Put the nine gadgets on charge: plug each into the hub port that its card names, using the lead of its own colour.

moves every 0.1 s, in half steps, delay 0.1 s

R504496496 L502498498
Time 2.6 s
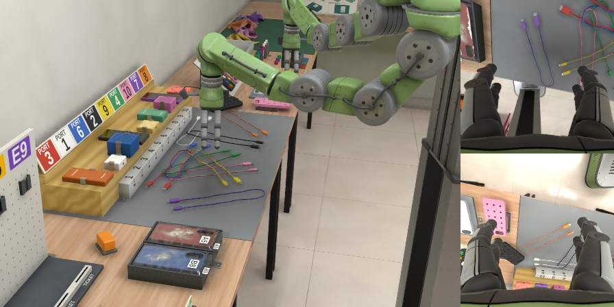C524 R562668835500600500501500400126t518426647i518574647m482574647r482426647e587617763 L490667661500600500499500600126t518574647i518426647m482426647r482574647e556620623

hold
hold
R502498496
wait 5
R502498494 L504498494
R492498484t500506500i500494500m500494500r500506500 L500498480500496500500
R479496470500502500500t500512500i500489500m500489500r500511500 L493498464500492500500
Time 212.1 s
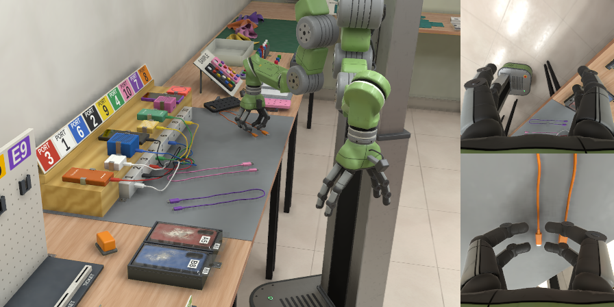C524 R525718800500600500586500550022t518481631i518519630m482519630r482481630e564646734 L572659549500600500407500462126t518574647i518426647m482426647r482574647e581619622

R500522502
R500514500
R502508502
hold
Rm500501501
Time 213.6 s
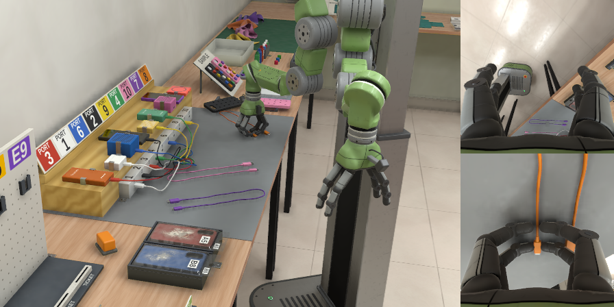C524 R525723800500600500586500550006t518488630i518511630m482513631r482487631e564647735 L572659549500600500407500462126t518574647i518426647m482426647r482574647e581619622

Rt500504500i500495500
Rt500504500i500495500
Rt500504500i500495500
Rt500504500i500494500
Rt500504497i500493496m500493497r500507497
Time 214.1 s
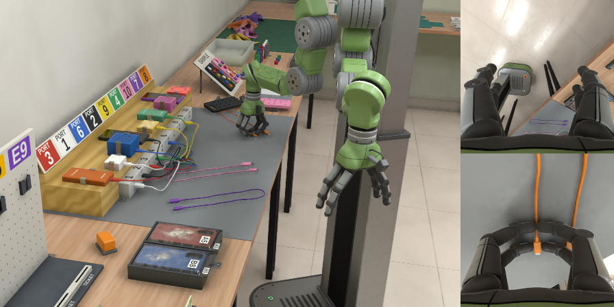C524 R525723800500600501586500550000t518492631i518506631m482514631r482486631e564647735 L572659549500600500407500462126t518574647i518426647m482426647r482574647e581619622

Rt500512490i500481485m500481488r500519488
Rt500520483i500471474m500472479r500528479
R500500502t500521482i500470471m500471476r500530476
R500492502m500471477
R500484502
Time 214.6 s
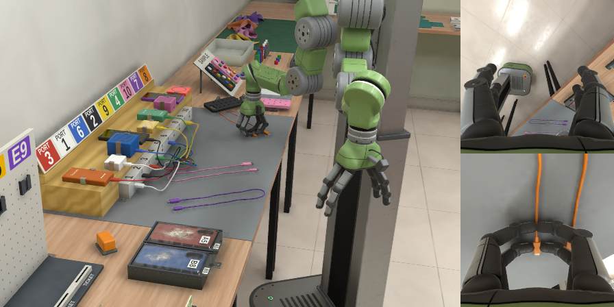C524 R525723800500600500586500550000t518493631i518506631m482511629r482487630e564647735 L572659549500600500407500462126t518574647i518426647m482426647r482574647e581619622

R500474502
R502468500
R502468500
R500472500
R500484502
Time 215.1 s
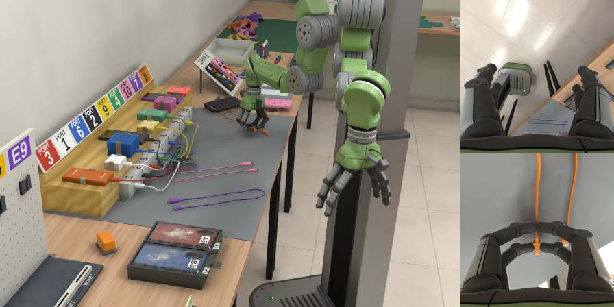C524 R525717800500600501586500550000t518493630i518506631m482511629r482487630e565646734 L572659549500600500407500462126t518574647i518426647m482426647r482574647e581619622

hold
hold
hold
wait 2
R500502500
hold
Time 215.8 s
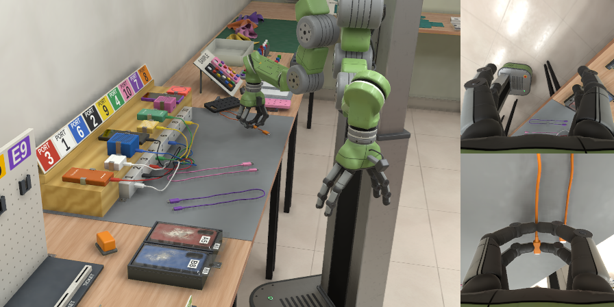C524 R525715800500600500586500550000t518493631i518506631m482511629r482487630e565645734 L572659549500600500407500462126t518574647i518426647m482426647r482574647e581619622

hold
hold
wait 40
R500486502500508500500
R498470506500516500500
R492456514500528500500
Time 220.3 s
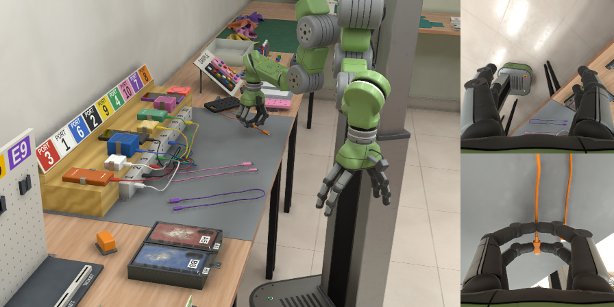C524 R525713800500600500588500547000t518493631i518506631m482511629r482487630e565645734 L572659549500600500407500462126t518574647i518426647m482426647r482574647e581619622

R485448524500540500500
R477446537500552500500
R471450547500560500500
R467458551500564500500
R467466551500566498500
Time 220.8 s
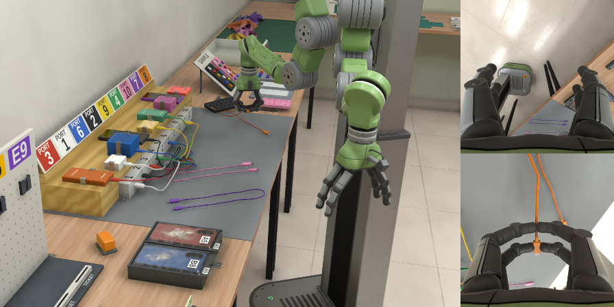C524 R520700808500600501600500506000t518493631i518506631m482511629r482487630e561644741 L572659549500600500407500462126t518574647i518426647m482426647r482574647e581619622

R467470551500568500500
R469474549500568500500
R469480549500568500500
R469486551500566500500
R467492551500566500500
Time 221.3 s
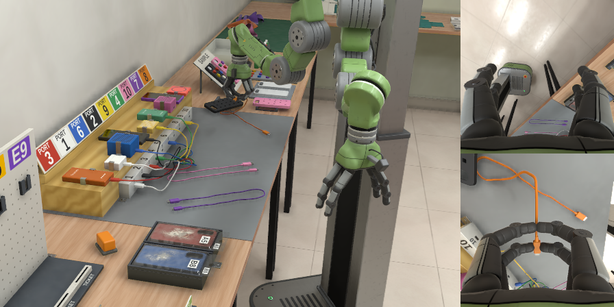C524 R511694821501600500585499448000t518493631i518506631m482511629r482487630e552644755 L572659549500600500407500462126t518574647i518426647m482426647r482574647e581619621

R467494551500568500500
R467500551500568500500
R465506553500566500500
R463512555502568500500
R461514555502568500500
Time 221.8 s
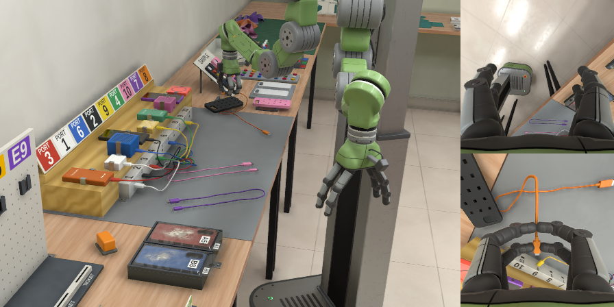C524 R502694834502600499541498409000t518493631i518506631m482511629r482487630e543643769 L572659549500600500407500462126t518574647i518426647m482426647r482574647e581619621

R453516555502568500500
R443518553500566502500
R431518550500556502500
R425518546502542502500
R427512536502524502500
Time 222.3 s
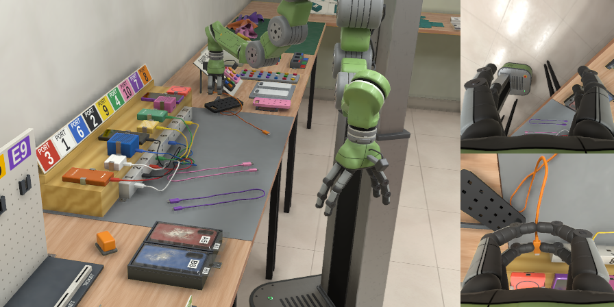C524 R488699848502600498486498401000t518493631i518506631m482511629r482487630e532638784 L572659549500600500407500462126t518574647i518426647m482426647r482574647e581619621

R437508523
R454504513
R470502505
R488500502
R498498500
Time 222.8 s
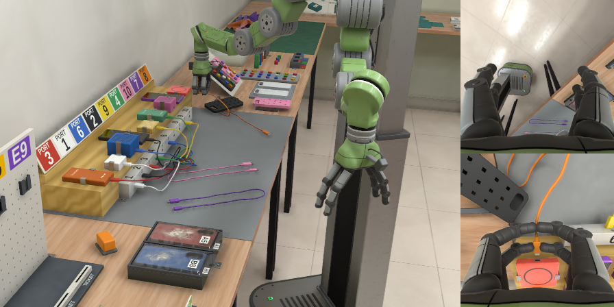C524 R474701853501600498479498402000t518493631i518506631m482511629r482487630e521630793 L571659549500600500407500462126t518574647i518426647m482426647r482574647e581619621

hold
hold
hold
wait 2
R504496500
hold
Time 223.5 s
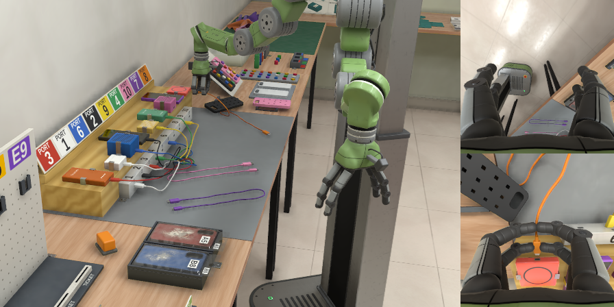C524 R474701853501600499479499402000t518493631i518505631m482511629r482487630e521630793 L571659549500600500407500462126t518574647i518426647m482426647r482574647e581619622

hold
hold
hold
hold
hold
hold
hold
hold
hold
hold
hold
hold
hold
hold
hold
hold
Ri500470472
hold
hold
hold
hold
hold
hold
hold
hold
hold
hold
hold
hold
hold
hold
Rt500521482
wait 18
R500498498
R494500500
R490502502502502500500
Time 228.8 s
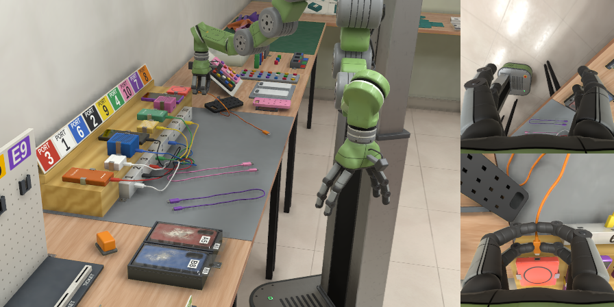C524 R474701853501600499479499402000t518493631i518505630m482511629r482487630e521630793 L571659549500600500407500462126t518574647i518426647m482426647r482574647e581619622

R488500502
R490500500
R492498500
R494498502
R492498504
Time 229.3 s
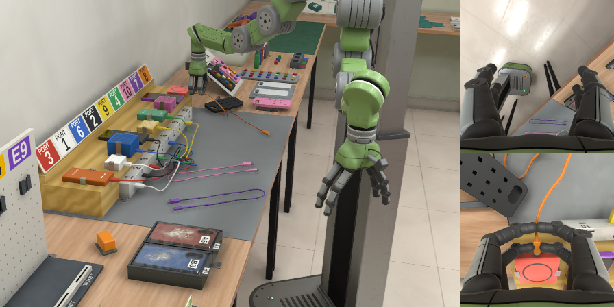C524 R471701853501600499478499402000t518493631i518505630m482511630r482487630e519628794 L571659549500600500407500462126t518574647i518426647m482426647r482574647e581619622

R488498504
R486498502
R482498504
R478498505
R478496505
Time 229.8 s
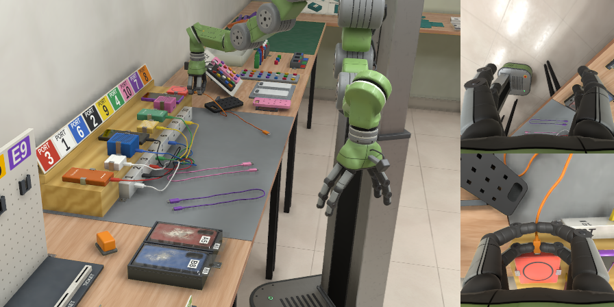C524 R470702854501600499478499402000t518493631i518505630m482511630r482487630e517626796 L572659549500600500407500462126t518574647i518426647m482426647r482574647e581619622

R480494504
Ri500469472r500531475
R492496502
R498496500
R498496500m500471476
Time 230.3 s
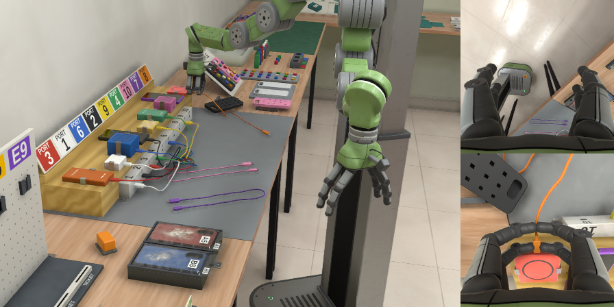C524 R469702854501600499478499402000t518493631i518505631m482511630r482487630e516625796 L572659549500600500407500462126t518574647i518426647m482426647r482574647e581619622

hold
hold
hold
Rt500518484i500473476m500473479r500528478
Rt500507492i500487488m500485490r500516489
Rt500493498i500506498m500502499r500500498
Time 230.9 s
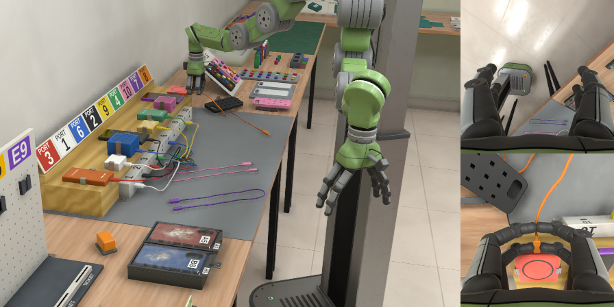C524 R469701854501600499478499402000t518493631i518505631m482511630r482487630e517625796 L572659549500600500407500462126t518574647i518426647m482426647r482574647e581619622

Rt500488500i500514500m500508501r500494500
Rt500488501i500516501m500510501r500493501
Rt500492501i500512502m500509501r500493501
Rt500498501i500504501m500503501r500497501
hold
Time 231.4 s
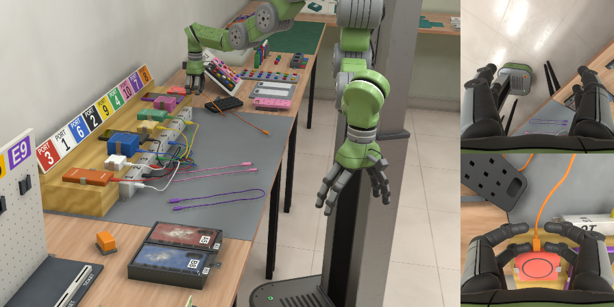C524 R468701854501600499478500402024t518480630i518520630m482520630r482480631e516625796 L571659549500600500407500462126t518574647i518426647m482426647r482574647e581619622

R508490500t500499500i500501500m500501500r500499500
R512478498
R526468495
R544464491
R568468484500496500500
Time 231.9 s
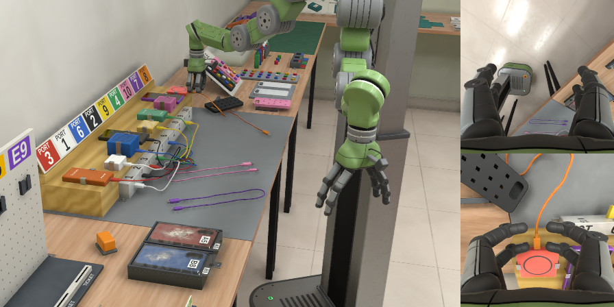C524 R471698854501600500478500402025t518479630i518521631m482521631r482479631e519627794 L571659549500600500407500462126t518574647i518426647m482426647r482574647e581619622

R588472480500490498500
R599480470498474498500
R595486460498454500500
R585492452498438498500
R571496448500432498500
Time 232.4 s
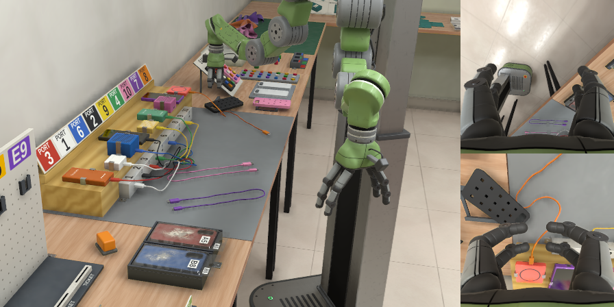C524 R491691847500600500496500400026t518479630i518521631m482521631r482479631e533638783 L572659549500600500407500462126t518574647i518426647m482426647r482574647e581619622

R561500447500432498500
R555502447498432498500
R553500451498432498500
R549500455498434500500
R549502455498434500500
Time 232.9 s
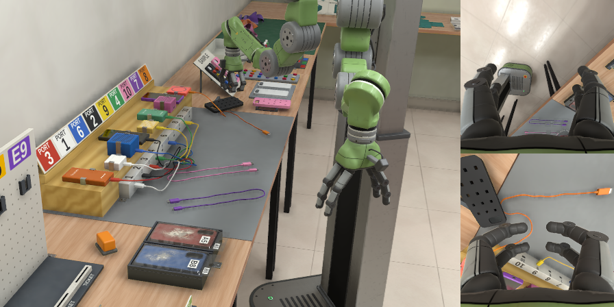C524 R508691832501600501559500419026t518479630i518521631m482521631r482479631e546643765 L572659549500600500407500462126t518574647i518426647m482426647r482574647e581619622

R549502457500432498500
R549504455500432498500
R547504457498432500500
R547508455498432500500
R547512455498432500500
